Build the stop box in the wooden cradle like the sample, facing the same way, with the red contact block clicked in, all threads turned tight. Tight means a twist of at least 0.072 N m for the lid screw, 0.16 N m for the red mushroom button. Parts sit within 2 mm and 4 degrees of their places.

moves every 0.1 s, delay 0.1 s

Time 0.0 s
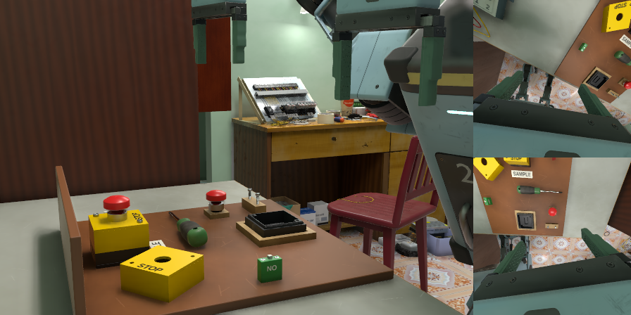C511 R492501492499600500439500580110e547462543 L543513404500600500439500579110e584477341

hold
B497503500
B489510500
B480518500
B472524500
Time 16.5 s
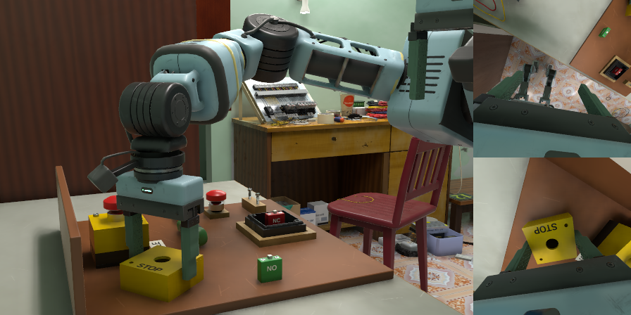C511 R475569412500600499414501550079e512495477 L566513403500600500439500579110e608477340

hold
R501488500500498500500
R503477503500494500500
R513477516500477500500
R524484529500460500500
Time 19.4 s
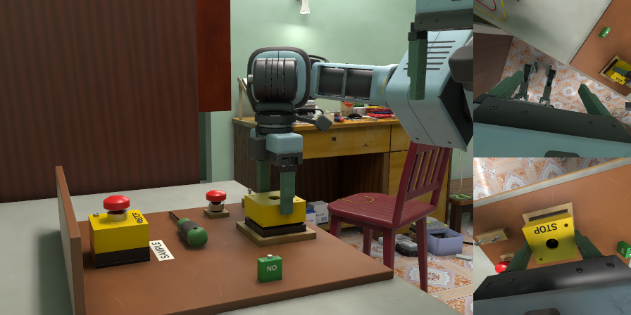C511 R516562464499600500536500407079e534510539 L566513403500600500439500579110e608477340

R500504500
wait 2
R500502500
R500501500500500500519
R500500500
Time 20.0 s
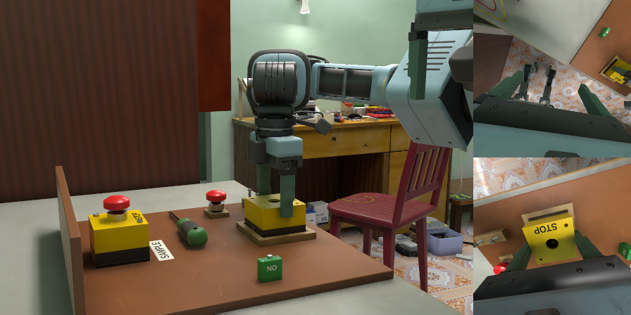C511 R516563464499600500536500407079e534510539 L566513403500600500439500579110e608477340

hold
hold
R500498500
R500488500
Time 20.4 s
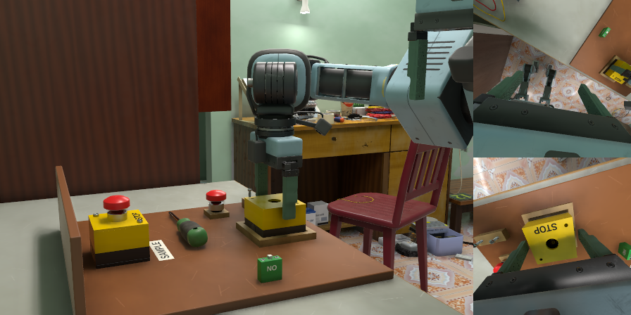C511 R516563464499600500536500407098e534510539 L566513403500600500439500579110e608477340

R499476503500499500460
R496470516500496500460
R493471531500493500460
R491482542500492500460
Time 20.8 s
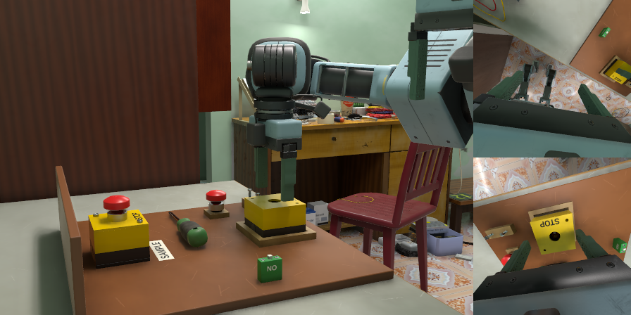C511 R515554467499600500539500408083e536511541 L566513402500600500439500579110e608477340

R490496548500492500460e527533520
R490512548501492500468
R491523543501492500500
R494526528501493500500
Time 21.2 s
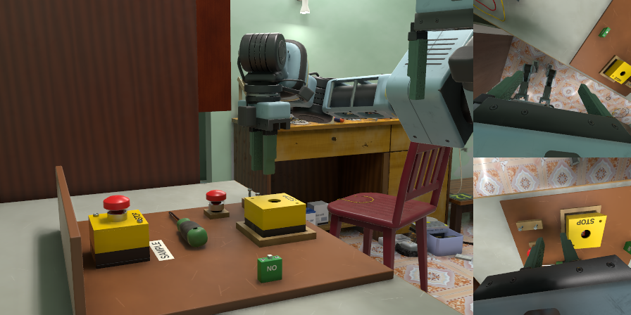C511 R511552486499600499549500413025e547525549 L566513403500600500439500579110e608477340

R497523513501496500500e514508507
R499513504501498500500
hold
hold
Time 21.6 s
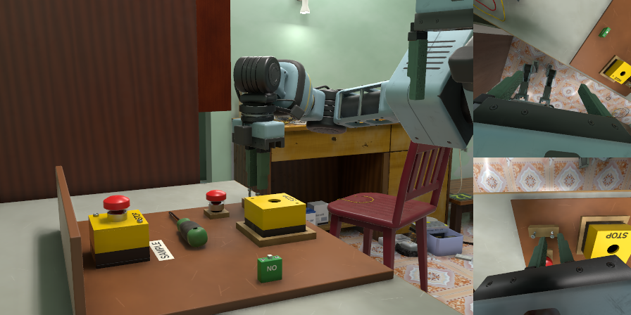C511 R509561494499600500556500417022e554531552 L566513403500600500439500579110e608477340

R500506499
R500512499
R500511500
R500506500
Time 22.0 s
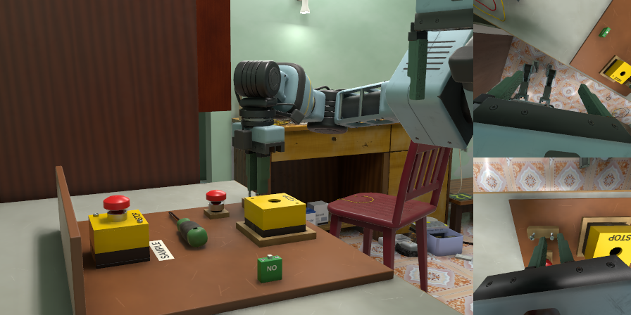C511 R509563494499600500556500417022e555531553 L566513403500600500439500579110e608477340

hold
hold
R500500500500500500478
hold
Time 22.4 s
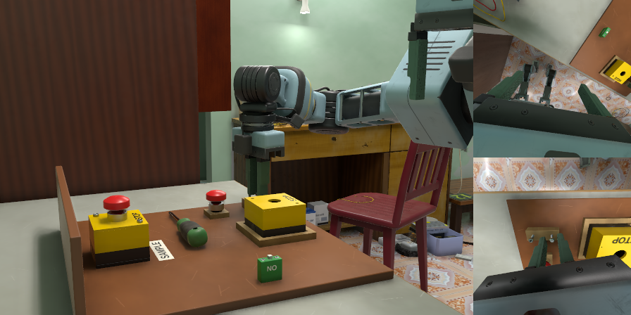C511 R509565493499600500556500417022e555531553 L566513403500600500439500579110e608477340

hold
hold
hold
hold
R500489500500496500500
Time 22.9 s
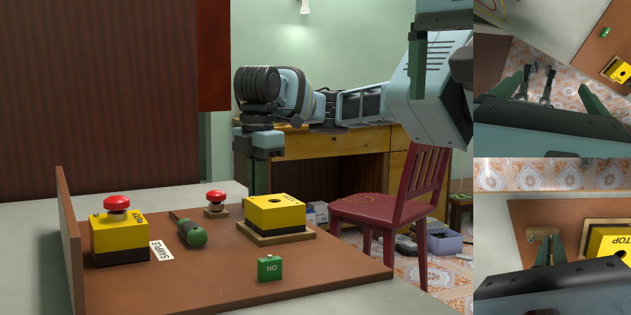C511 R509565493499600500556500417008e555531553 L566513403500600500439500579110e608477340

R501477499500492500500
R503467494500487500500
R505464487500484500500
R511471475500484500500
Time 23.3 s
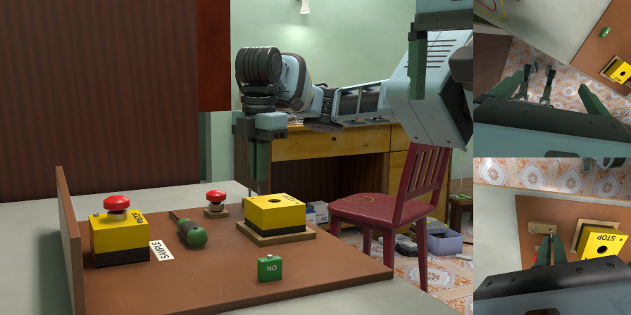C511 R510554492499600500567501426008e552529552 L566513403500600500439501579110e608477340

R516482464500484500500
R518488459500483500500
R519491458500483499500
R520494458499483499500
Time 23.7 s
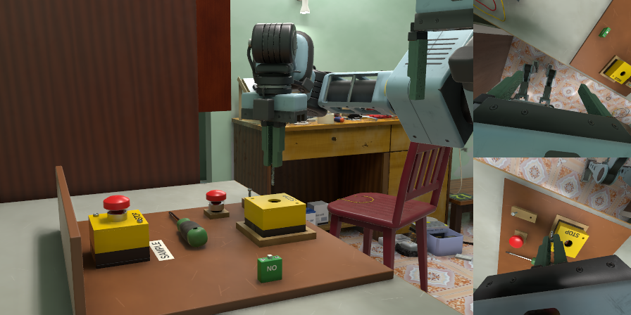C511 R517546477498600501584502445008e542519547 L566513403500600500439501579110e608477340

R519497459499484500500
R515500468499487500500
R511504478499491499500
R505504489
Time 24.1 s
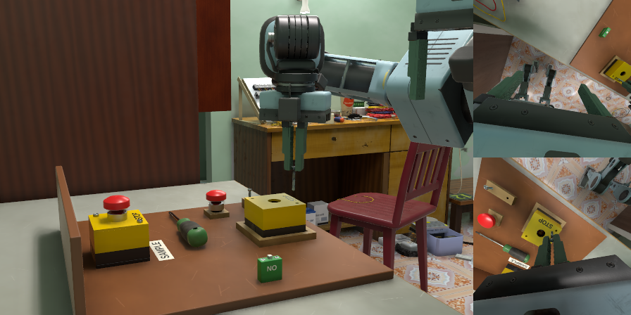C511 R524545461499600500593501464008e533505538 L566513403500600500439501579110e608477340

R501502497500499500500
R500500500
hold
R500501500500499500500
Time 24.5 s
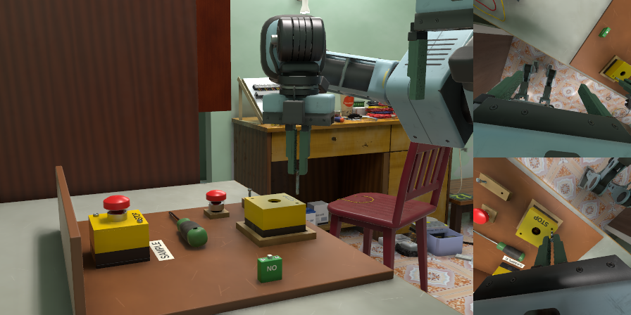C511 R525546459499600500594501466008e532503536 L566513403500600500439500579110e608477340

R500506500500495500500
R500510501500491500500
R500509501500491500500
R500505500500495500500
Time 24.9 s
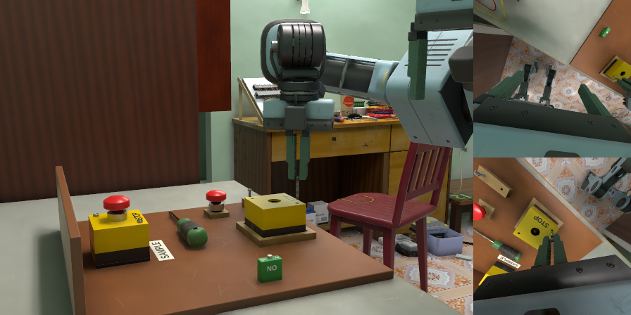C511 R525549460499600500597501475008e532504536 L566513403500600500439500579110e608477340

R500504500500498500500
R500505500
R500504500
hold
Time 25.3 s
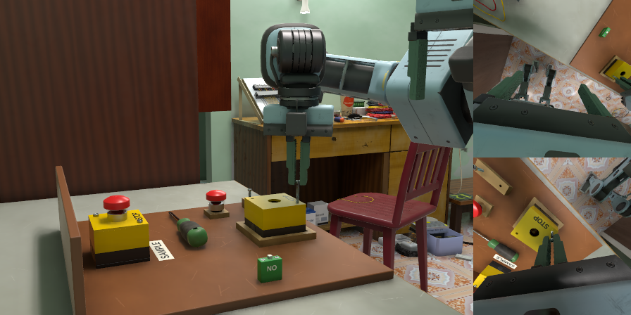C511 R525551460499600500598501478008e532505536 L566513403500600500439500579110e608477340

hold
R500509500
R500517500
R500517500
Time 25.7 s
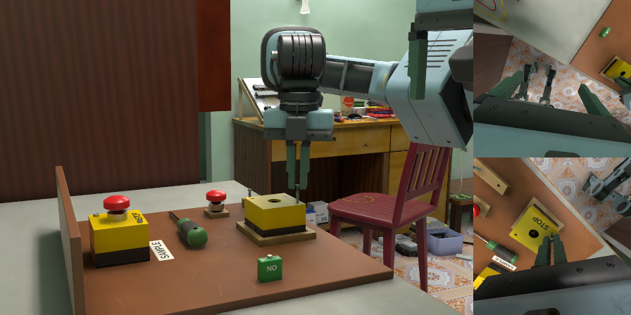C511 R525554460499600500598501478008e532505536 L566513403500600500439500579110e608477340

R500512500
R500509500
R500506500
R500504500
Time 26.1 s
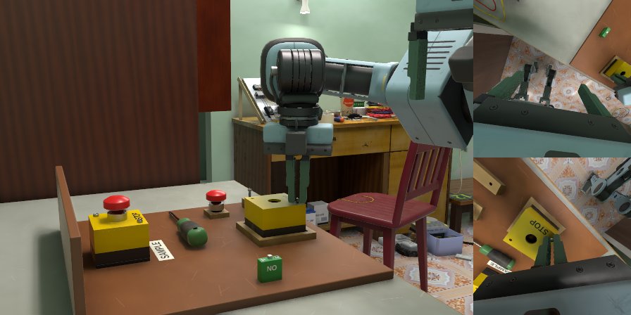C511 R525559460499600500598501478008e532507536 L566513403500600500439500579110e608477340

hold
hold
R499502500500523500500
R499502500500546500500e499504501
R499502500500555500500
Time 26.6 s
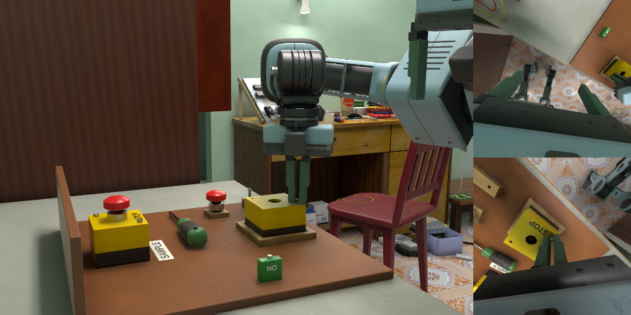C511 R525559460499600500594501465008e532507537 L566513403500600500439500579110e608477340

R499502500500556500500
R500502500500556500500
R500502500500556500500
R500502500500556500500
